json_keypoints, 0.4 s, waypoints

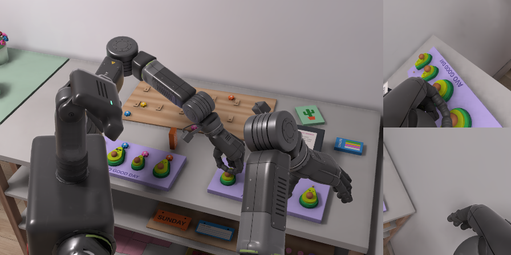R 519 -177 328, 0 0 -100, 100 0 0, 96, tips 15 -12 123, 21 106 124, 4 106 125, -13 107 122, -28 104 102. L 458 195 48, 0 0 -100, -74 67 0, 0, tips 17 -41 106, 19 -52 108, 7 -43 74, -10 -40 66, -21 -39 60. Base. Camera 173 -760 1034, 14 76 -63, 98 -21 -3
{"right": {"points": [519.0, -176.7, 447.8, 460.7, -176.8, 328.0, 576.7, -176.8, 327.7], "thumb": [14.9, -12.0, 123.1], "index": [21.1, 105.6, 124.2], "middle": [3.9, 106.3, 125.3], "ring": [-12.5, 106.7, 121.6], "little": [-28.2, 104.4, 102.2]}, "left": {"points": [458.0, 194.6, 168.3, 450.3, 201.4, 48.3, 465.1, 187.9, 48.2], "thumb": [17.2, -40.6, 106.5], "index": [19.2, -51.8, 107.6], "middle": [6.7, -43.5, 74.2], "ring": [-9.6, -40.4, 66.3], "little": [-21.4, -39.1, 59.7]}, "base": [0.0, 0.0, 0.000]}

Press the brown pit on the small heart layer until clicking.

{"right": {"points": [518.9, -176.4, 448.1, 460.7, -176.5, 328.2, 576.7, -176.5, 328.0]}, "left": {"points": [455.7, 195.3, 152.3, 448.4, 201.8, 32.2, 463.1, 188.3, 32.3], "thumb": [20.5, -59.0, 92.7], "index": [23.6, -33.6, 93.9], "middle": [6.8, -43.6, 69.0], "ring": [-9.6, -40.4, 61.0], "little": [-20.8, -39.2, 54.5]}}
